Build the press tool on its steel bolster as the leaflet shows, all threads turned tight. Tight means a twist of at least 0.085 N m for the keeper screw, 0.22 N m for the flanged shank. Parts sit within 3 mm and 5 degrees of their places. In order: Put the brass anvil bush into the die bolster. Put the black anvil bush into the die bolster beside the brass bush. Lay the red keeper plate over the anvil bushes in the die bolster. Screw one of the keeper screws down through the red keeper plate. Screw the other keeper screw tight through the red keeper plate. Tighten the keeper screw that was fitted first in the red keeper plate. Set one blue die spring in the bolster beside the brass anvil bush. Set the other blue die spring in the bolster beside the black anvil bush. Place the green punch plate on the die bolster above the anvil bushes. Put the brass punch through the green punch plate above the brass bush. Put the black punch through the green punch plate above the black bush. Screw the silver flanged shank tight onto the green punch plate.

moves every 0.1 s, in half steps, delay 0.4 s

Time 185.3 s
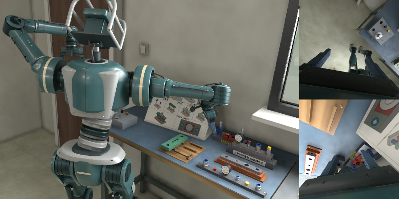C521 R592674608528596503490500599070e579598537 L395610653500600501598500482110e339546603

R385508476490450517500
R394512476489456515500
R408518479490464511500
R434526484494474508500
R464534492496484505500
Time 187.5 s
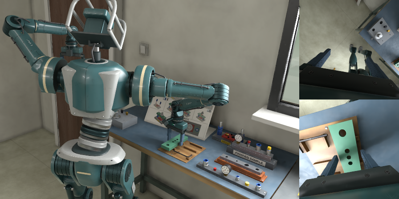C521 R544692600500600500423500564070e580600545 L395610653500600501598500482110e339546603

R500500500500500500460
R500500500500500500460
R500500500500500500460
R500500500500500500490
R500500500500500500490
R500488500500498500490
R500466500500494500500
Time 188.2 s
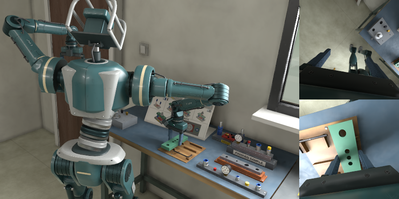C521 R544692600500600500423500564054e580600545 L395610653500600501598500482110e339546603

R499432502500486500500
R501404503502474501500
R515388501502464501500e486492440
R540392499501458498500e483498437
R568418497501454498500e483506439
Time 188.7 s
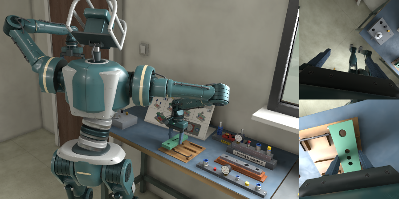C521 R544688600500600500421500562054e580600544 L395610653500600501598500482110e339546603

R593452495502452501500
R608478491502450501500
R613488491501448498500
R612492493501448498500
R613492500500448500500e499506502
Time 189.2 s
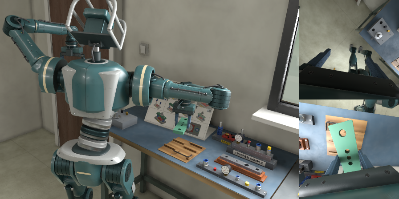C521 R554665599500600500405500530054e577598530 L395610653500600501598500482110e339546603

R612490511500446500500
R610488525501446498500
R605486541501448498500
R599484553501450498500
R594482562503452499500
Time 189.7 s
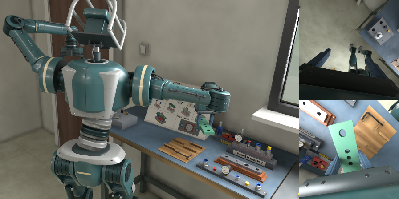C521 R584664597499600500401499483054e574599523 L395610653500600501598500482110e339546603

R593482566501454498500
R585488564501458498500
R573498557501466498500
R554510541501476498500
R527520522501486498500
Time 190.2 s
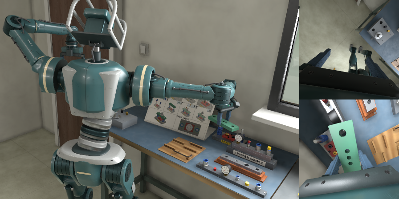C521 R610663609499600500419499441054e579598539 L395610653500600501598500482110e339546603

R507520508
R501506503
R498494504
hold
hold
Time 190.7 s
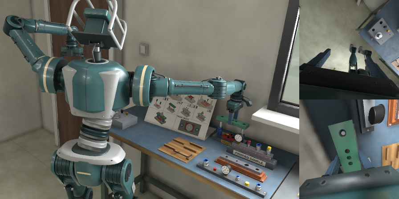C521 R625667619499600500435499424054e580598560 L395610653500600501598500482110e339546603

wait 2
R498490499
R498492499
R497494501500498500500
R497498501
R497504501
R498508499
R498508499
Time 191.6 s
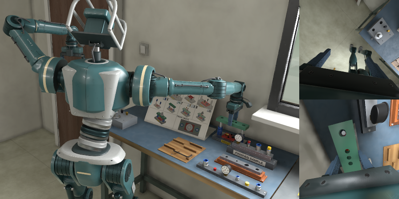C521 R625668619500600500435500424054e580599561 L395610653500600501598500482110e339546603

R498510499
R498518499
R498520499
R498516499
R498506499
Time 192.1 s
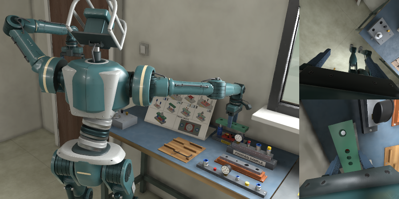C521 R625672620499600500436500423054e580600562 L395610653500600501598500482110e339546603

hold
hold
hold
R500500500500500500510
R500500500500500500508
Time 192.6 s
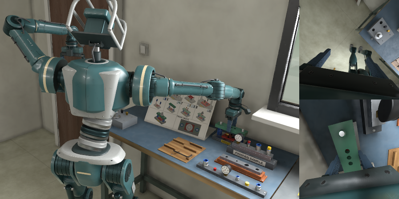C521 R625678620500600500436500423054e580601563 L395610653500600501598500482110e339546603

hold
hold
R499490497
R496466498
R477456493500498500500
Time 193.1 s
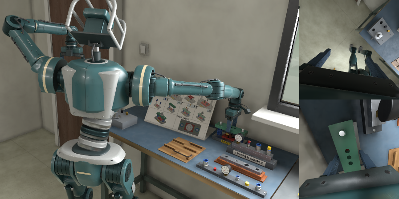C521 R624678620500600500436500423062e580601564 L395610653500600501598500482110e339546603

R444464482
R416480471500498500500
R400494468500498500500
R394502472
R391506477499498502500
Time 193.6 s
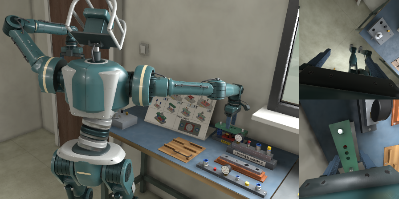C521 R621671619500600500436500423062e580600560 L395610653500600501598500482110e339546603

R390506490499496502500
R391506506499496502500
R393504525
R399502541499496502500
R402500549
